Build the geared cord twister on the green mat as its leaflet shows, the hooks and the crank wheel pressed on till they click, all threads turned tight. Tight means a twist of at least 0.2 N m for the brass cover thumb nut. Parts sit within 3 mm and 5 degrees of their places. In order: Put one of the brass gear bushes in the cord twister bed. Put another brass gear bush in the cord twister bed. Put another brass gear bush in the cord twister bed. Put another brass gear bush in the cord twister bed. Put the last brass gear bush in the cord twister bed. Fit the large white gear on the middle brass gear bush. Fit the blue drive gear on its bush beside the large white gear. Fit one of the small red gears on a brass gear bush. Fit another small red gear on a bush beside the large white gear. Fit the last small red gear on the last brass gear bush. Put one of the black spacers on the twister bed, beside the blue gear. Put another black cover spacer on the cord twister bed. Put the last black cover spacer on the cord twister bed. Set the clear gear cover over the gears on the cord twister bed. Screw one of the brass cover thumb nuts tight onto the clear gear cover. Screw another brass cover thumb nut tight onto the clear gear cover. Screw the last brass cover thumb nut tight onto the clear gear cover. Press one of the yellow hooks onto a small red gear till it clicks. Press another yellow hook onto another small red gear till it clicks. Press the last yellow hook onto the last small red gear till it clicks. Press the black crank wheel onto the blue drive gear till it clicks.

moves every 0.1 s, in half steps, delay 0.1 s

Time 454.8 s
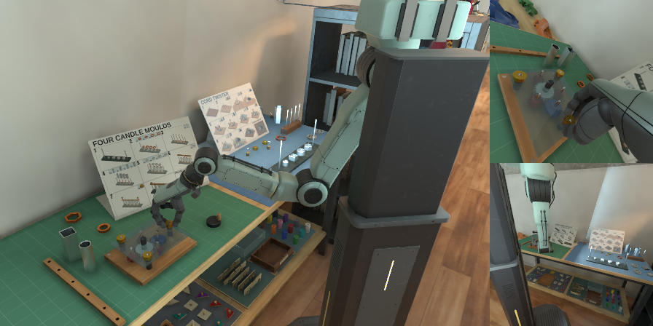C529 R441690487500600500400500509017t519538648i531573649m508575650r487549577e555655491

Rt504531488i497486495m499484493r500500497
Rt505535485i497484494m499482492r500500497
Rt504529489i498487496m499485494r500501497
Rt504529489r500501497
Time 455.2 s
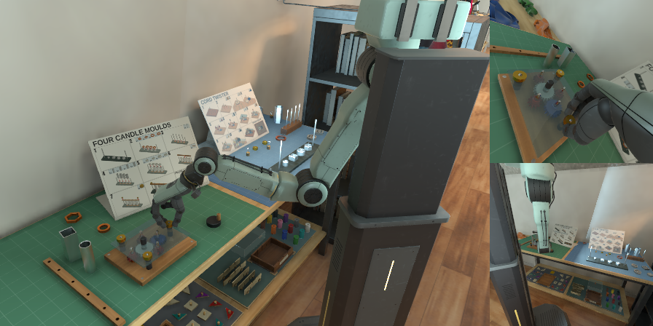C529 R441690487500600500400500509016t519539648i530573649m508575650r487549573e555655491

Rt504533486i497485494m499483492r500501497
Rt505536484i497483493m499481491r500501497
R499498502
Rr500501498
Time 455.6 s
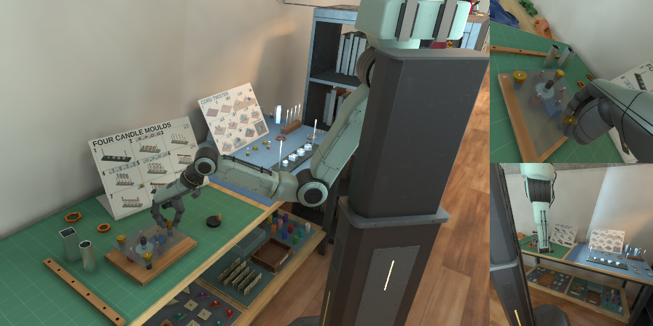C529 R441690487500600500400500509015t519539648i531573649m507575650r487551568e555655491

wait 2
R499498502500510500500
R499498502500522500500
R499498502500526500500
R499498502500526500500
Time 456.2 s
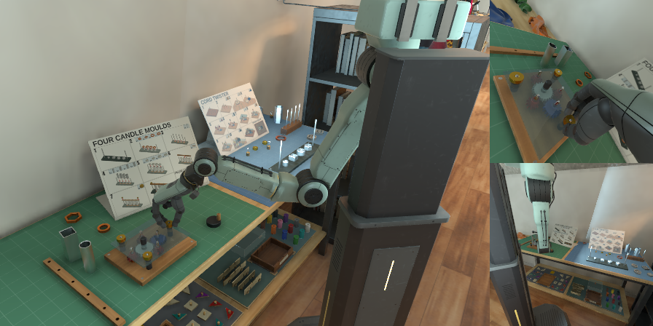C529 R441690487500600500401500517015t518539648i531572649m507575650r487551567e555655490

R499498502500526500500
R499498502500524500500
R499498502500524500500
R499498502500526500500
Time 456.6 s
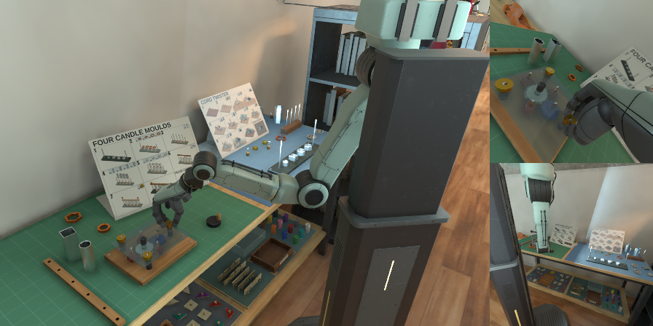C529 R441690487500600500406500535015t517539648i532572649m507575650r487551567e554655488

R499496502501526498500
R499496504501526498500t510535485
R501498504502526501500
R501498504502526501500
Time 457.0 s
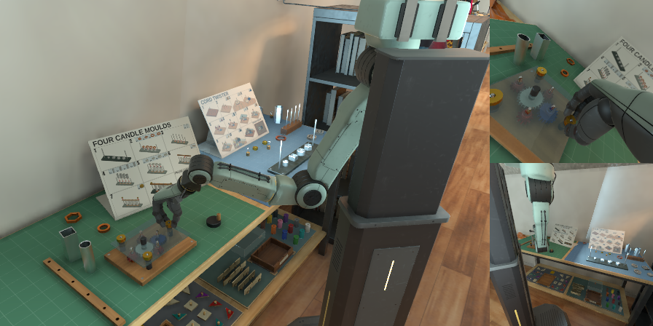C529 R441690487500600500415500552014t515540648i532571649m507576650r487551567e552654486

R501498504500526500500
R501498504500528500500
R503498505501528498500
R503498505501526498500t512535484m500479490
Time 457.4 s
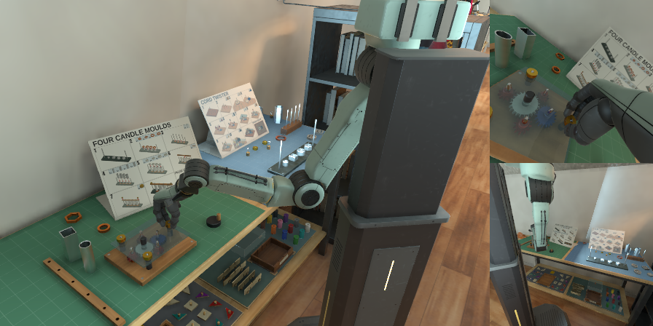C529 R441690487499600500426499567014t515540648i532570649m507576650r487551567e549653484

R503498505500526500500
R503498505500528500500
R503496505501528498500
R503496505501528498500
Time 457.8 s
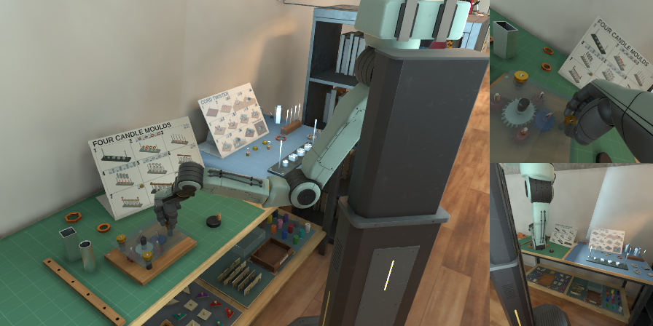C529 R440690487499600500440500580014t515540647i532570648m507576650r487551567e545650482

R505498506500528500500t513535485
R505496506500528500500
R505498504501528498500
R505498504501526498500
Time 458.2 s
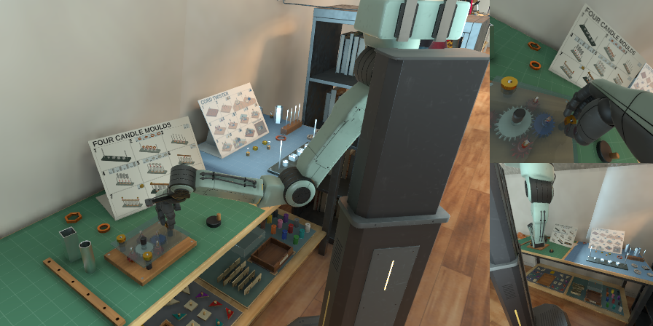C529 R440690487499600500456500590014t515540647i532569648m507577650r487551567e541648480

R507498504500516500500t515535484m500477489
R507496504500508500500
hold
hold
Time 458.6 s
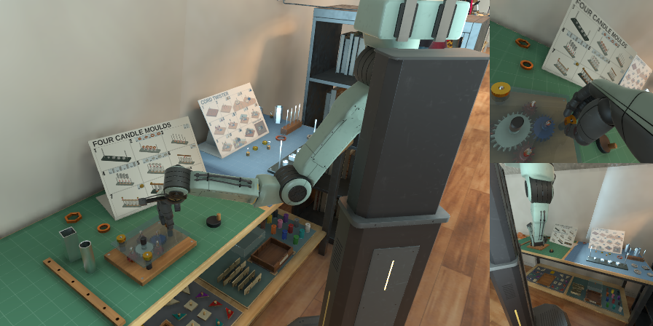C529 R440690487499600500466499594014t515540647i532569648m508577650r487551567e538646479

Rt508519494i497493497m499488495
Rt499500500i499500500m500499500
Rt500499500i500501500m499500500
Rm500500499
Rt501501499i500499499m500501499
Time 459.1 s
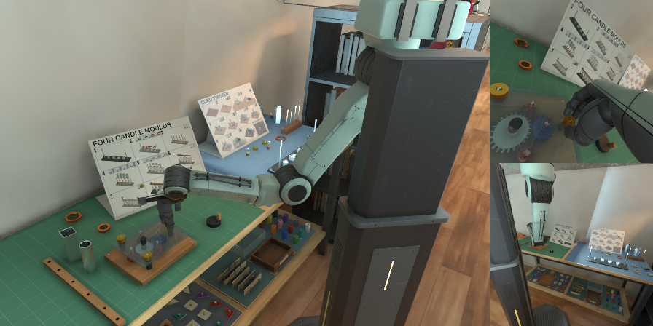C529 R440690487499600500467499594019t515537648i532572649m508578650r487551567e538646479

R502500499t500500499i500499499m500502500
Rt501496500i500503500m500505501r500500501
Rt503492500i500508500m500506500r500498506
Rt503493501i499510501m500503500r500497508
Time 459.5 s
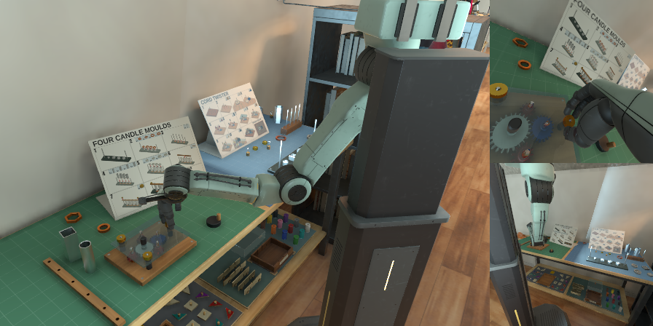C529 R440690487500600500468500595024t516535648i533575649m508582650r487551568e538645479

Rt503497501i498507501r500497508
R502490501i498502501m500498500r500499506
R502472501r500500504
R506464514500508500500
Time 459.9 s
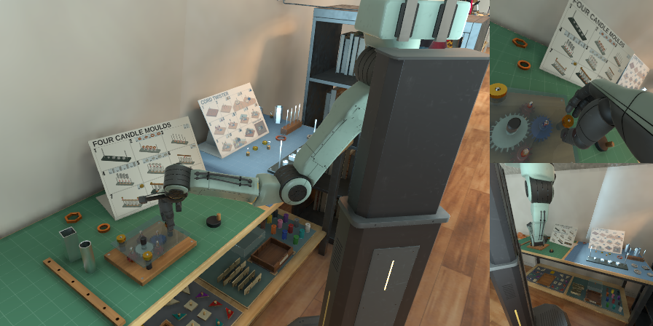C529 R441688487500600500468500595034t519530649i531583650m508583650r487548578e538646478

R515470540500520500500
R517482542500520500500r500500501
R510492524
R503498505
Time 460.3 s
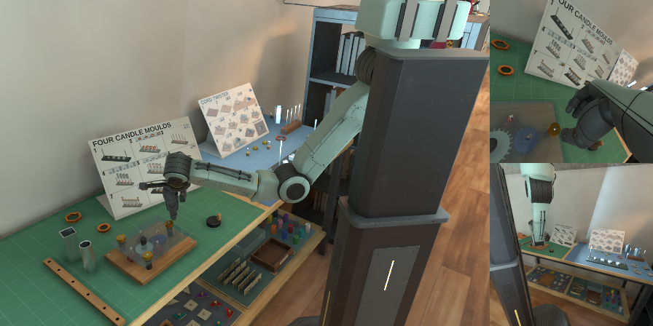C529 R444682494499600500479500598033t519530649i531582650m508582650r487548580e537645480

hold
R500500500500502500500
hold
hold
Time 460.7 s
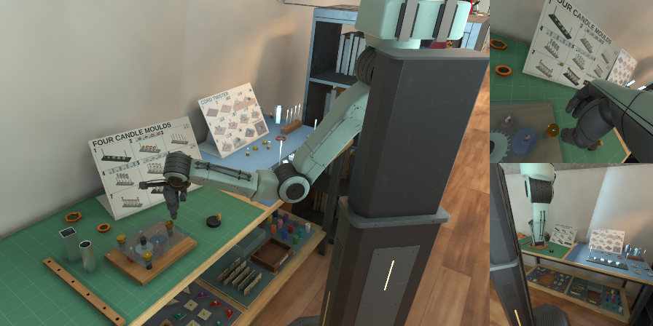C529 R444682494499600500480500598033t519530649i531582650m508582650r487548580e537645481

Rt500499500i500502500
Rt500490502i498513503m499490493
Rt500475502i496528502m498474473
Rt500466500i492531500m499473455
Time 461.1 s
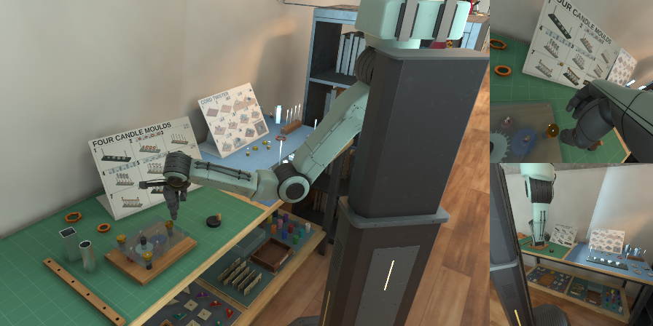C529 R444682494500600500480500598040t519523650i530592652m508575645r487548580e537645481

R501500498t501470497i494526496m499487456
Rt501481496i496516496m501496474
Ri496507498m501498489
Rt500497499m501499493
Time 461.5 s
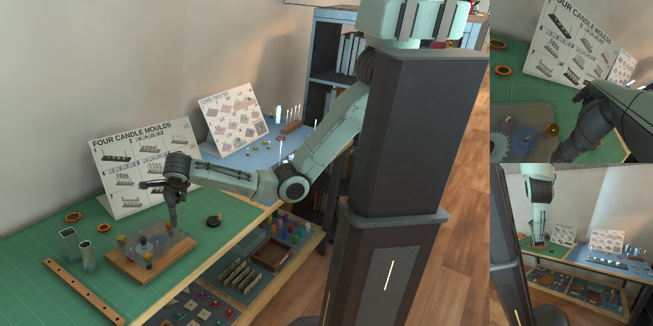C529 R444683494499600500480500598081t520489648i523624649m507553595r487548580e537645480

Ri498500500
R505500512t500509502i499498501
R512500531t500512501i500495501
R522502552500502500500t500514501i500491501
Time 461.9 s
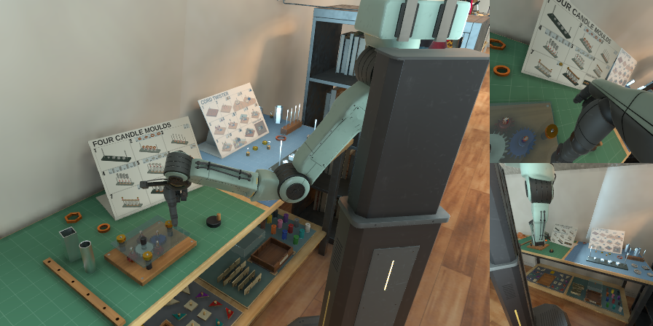C529 R444683496500600500480500598076t520492648i520622649m508553589r487548580e537645481

R532502576t500512500i500492500
R538504590500502500500t499511500i499495498
R541504595500504500500t500509498
R541504595501504498500t500510491i500496499
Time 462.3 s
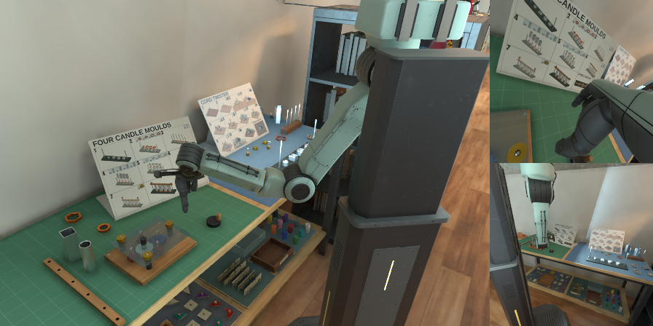C529 R452683513499600500481500598053t519508649i519609650m508553589r487548580e543650488

R541504593501504498500t502511484i500493500
R541504595502504501500t502509483i500491496
R541504595502504501500t501506489i500490490
R541504595502504501500t501506495i502491485
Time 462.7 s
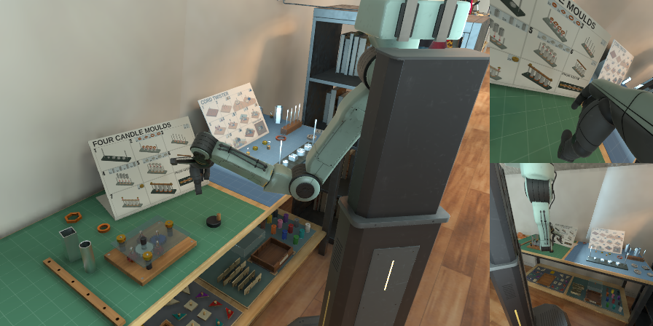C529 R461684534500600500484500599035t522522631i519599647m508553589r487548580e551653495

R541504595502504501500t501506499i503491486
R542504598501504498500t500505500i502491491
R541504595501504498500t500502500i501491496
R541504595502504501500t500504500i500498499
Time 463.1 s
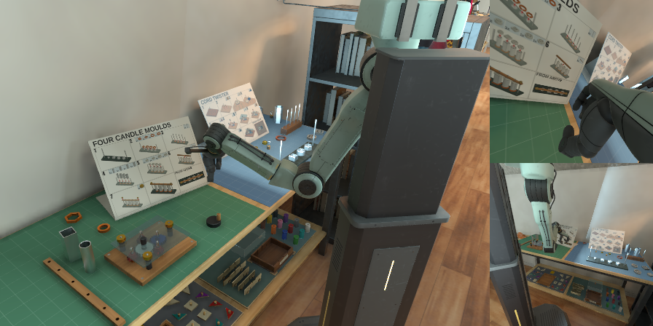C529 R470685556500600499487501599022t522529629i522586631m508553589r487548580e556655502

R539504593502504501500t500503500i500497500
R541502595502504501500t500502500i500497500
R541502595502504501500t500499499i500497499
R541504595502504501500t501506497i502491497m500500497r500501497
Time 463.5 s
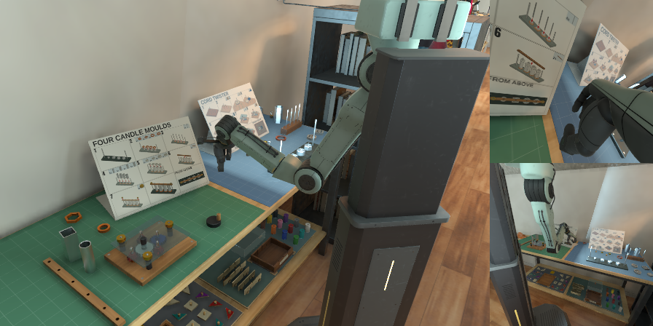C529 R479686577500600499489501599016t522532629i523582630m508553589r487548580e559655509

R539504595502504501500t500501500i500499500m500500501r500501500
R539502595502504501500t501504499i501496499m500500499r500500499
R541504595502504501500t500497502i499504502m500500502r500499502
R541504595502504501500
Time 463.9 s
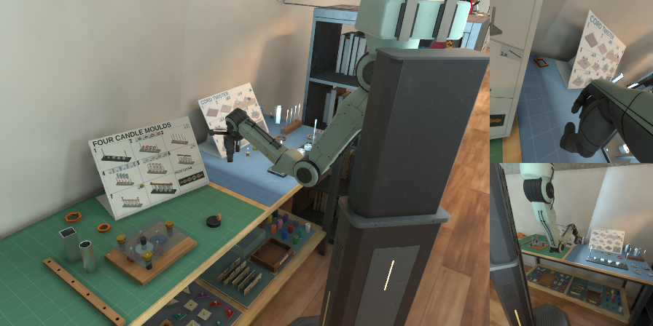C529 R488687599500600499492501600011t523535628i524577629m508553588r487549579e560654517

R541502595502504501500r500500501
R539502595502504499500t500499500
R539502595502504501500
R539504595502504501500
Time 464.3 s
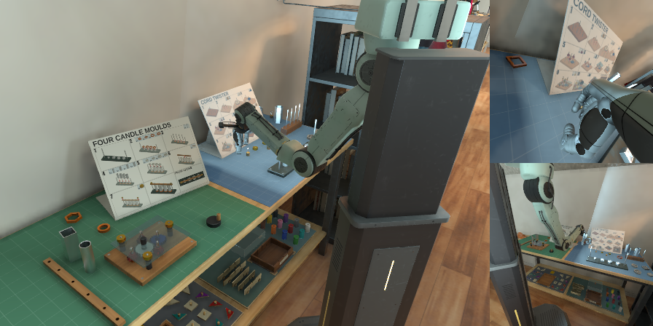C529 R497688620500600499495501600016t522532629i523581631m508553590r487548580e560650527

R541504595502504501500
R538506592502504501500
R535512585502504501500
R527520564
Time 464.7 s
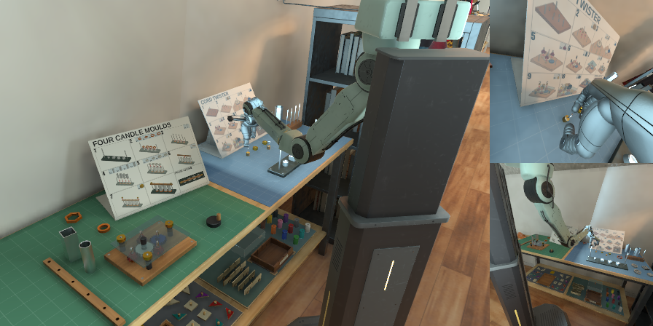C529 R506689641500600499498501600016t523532629i523581631m508553590r487548580e559644539

R515528536
R504526514
hold
R498502499
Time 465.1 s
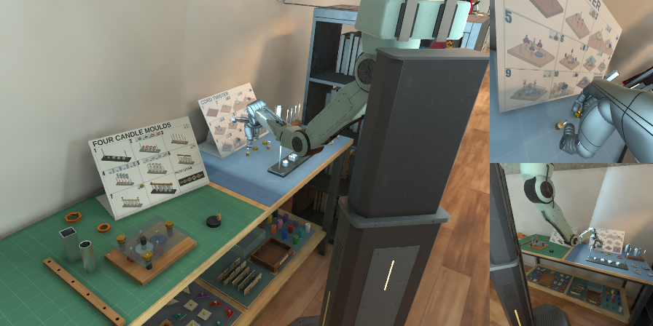C529 R510694649500600499498501600016t523532629i523581631m508553590r487548580e560641545

hold
hold
hold
R500520500500502500500
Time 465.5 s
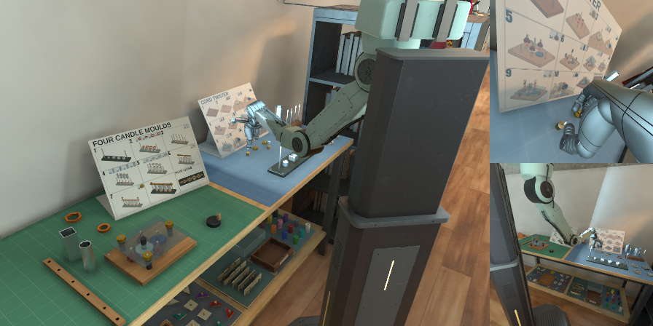C529 R509695649500600500498500600016t523532629i523581631m508553590r487548580e560641545

R500540500
R500544500
R499540502
R502534501
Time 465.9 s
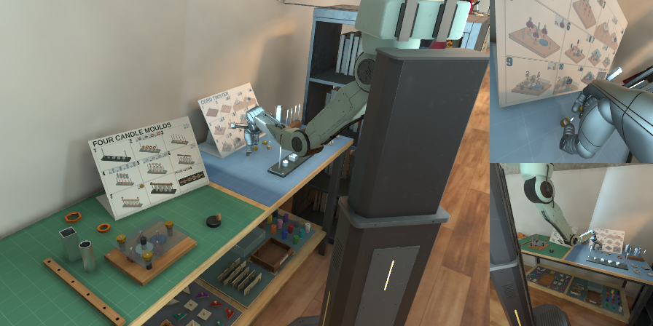C529 R509703649500600500499500600016t523532629i523581631m508553590r487548580e559640545

R502526501
R500518500
R500508500
R500504500
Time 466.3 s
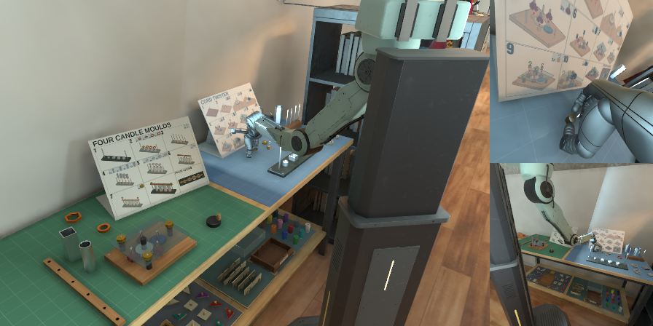C529 R509708649500600500499500600016t523532629i523581631m508553590r487548580e559640546

hold
hold
Rt500502500i500498500
Rt500505500i501495500
Ri501495500
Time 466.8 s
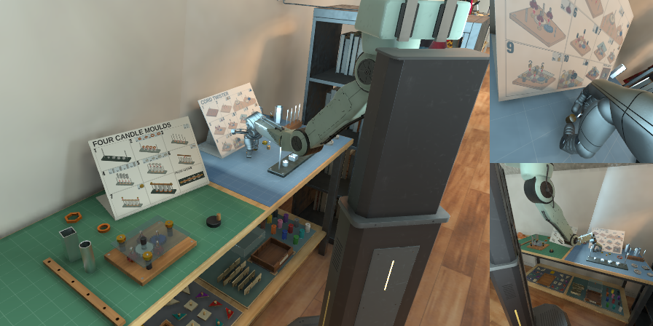C529 R509708649500600500499500600014t523533629i523580631m508553590r487548580e559640546

Ri501495500
Ri500495500
Rt499501500i500495500
Rt500502500i501495500
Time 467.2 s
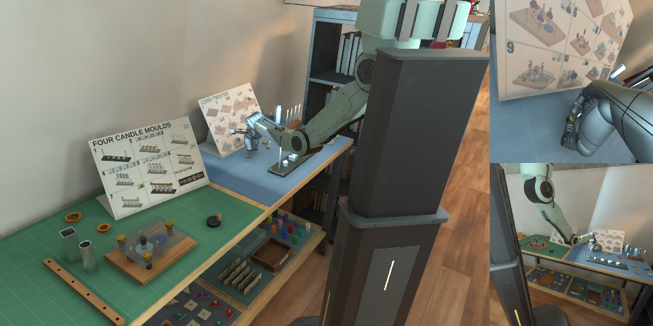C529 R509708649500600500499500600006t523537629i524573631m508553590r487548580e559640546

Rt500503500i501495500
Rt500500499i500498499
Rt500504497i500496497m500500497r500500497
Rt501508496i501493495m500499496r500500496
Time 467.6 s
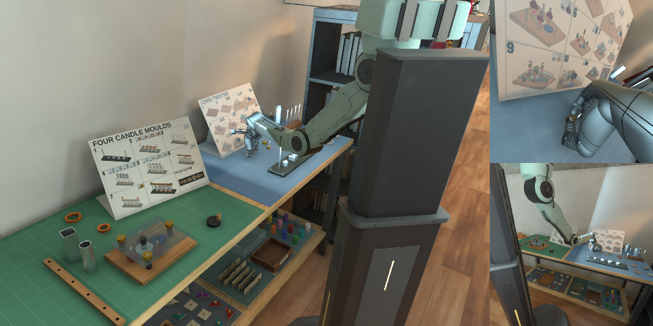C529 R509708649500600500499500600005t522537629i524570631m508553590r487548580e559640546

Rt501509496i501492496m500500496
Rt501509497i501491496m500500496r500500496
R500498500m500500496
R500496500m500500496r500500497
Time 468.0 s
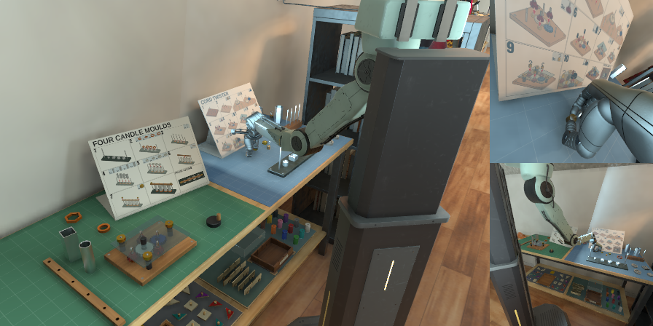C529 R509708649500600500499500600003t522539628i524569630m508553584r487548574e559640546

R500490500t502509497m500500496r500501497
R499482498
R496468491m500500496r500501497
R490458478500498500500
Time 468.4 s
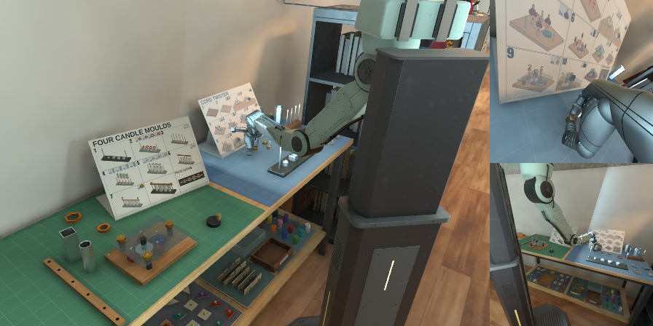C529 R509705648500600500499500600003t522539628i524569630m508553580r487549571e559640546

R473464448501490498500m500501497r500501497
R459476421501486498500
R452486409500484500500
R450490406498482499500r500501499
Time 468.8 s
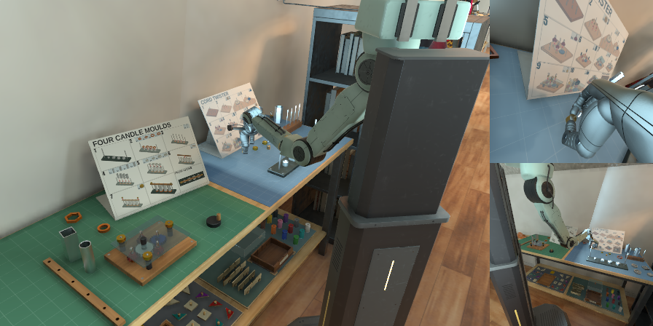C529 R502698636500600501492499600003t522539628i524569630m508554576r487551568e560646538

R451492404498482499500
R449494404498484499500
R449494404498484499500
R448492406498482499500
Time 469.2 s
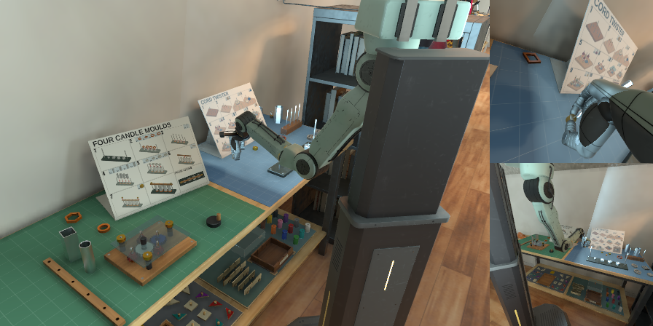C529 R491696615500600501479499598003t522539628i524569630m508554576r486551567e561651525

R447492403498482499500
R449492404498482501500
R448492406498482501500
R448494406498484499500
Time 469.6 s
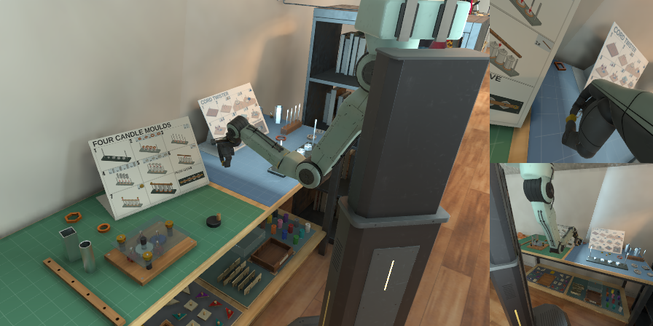C529 R480694593500600501466499594003t522539628i524569630m508554576r486551567e562655516

R449492404498484499500
R451492404498482499500
R450492406498482499500
R450492406498484501500
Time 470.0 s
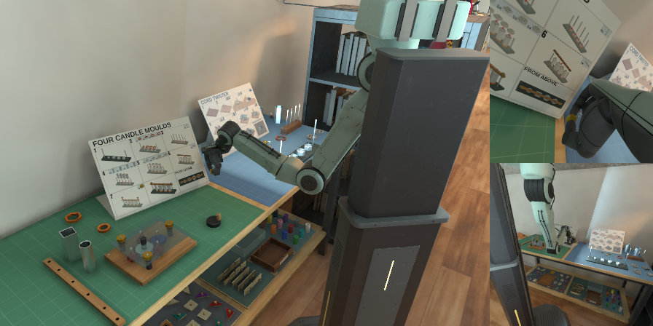C529 R469692572500600501454499589003t522539628i524569630m508554576r486551567e561656509

R450490406498484501500
R450490406498482499500
R448490406498482499500
R450492406498484499500
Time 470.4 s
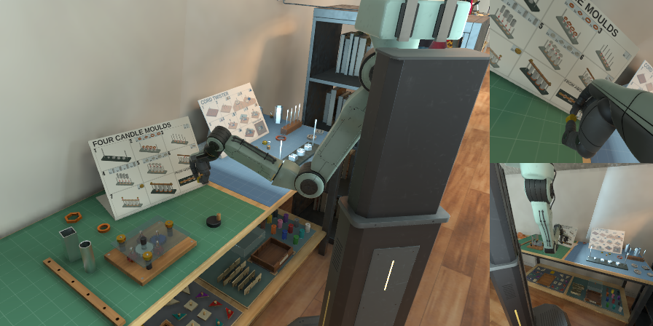C529 R458690551500600501443500582003t522539628i524569630m508554576r486551567e558656503

R450492406498484499500
R450490406499482502500
R450490406499482502500
R452492407498484499500
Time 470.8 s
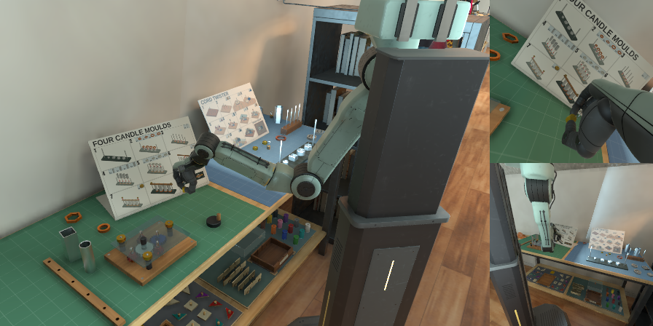C529 R447688530500600501433499574003t522539628i524569630m508554576r486551567e553654498

R450490406498484499500
R450492406498482501500
R450490406498482501500
R450490406499484502500
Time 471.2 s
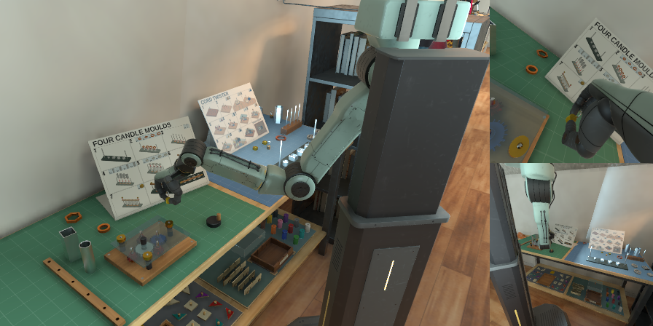C529 R435686509501600501424500565003t522539628i524569630m508554576r486551567e545651492

R450490406499484502500
R452492409498484499500
R454496414498484499500
R459504421499486502500
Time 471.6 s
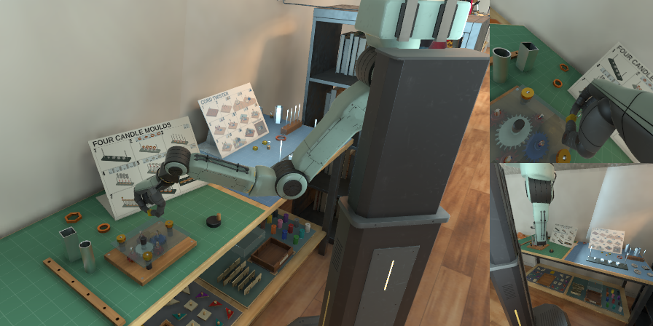C529 R424684488501600501417500555003t522539628i524569630m508554576r486551567e536645485

R473518448499490502500
R488528476
R496520493
R500506500
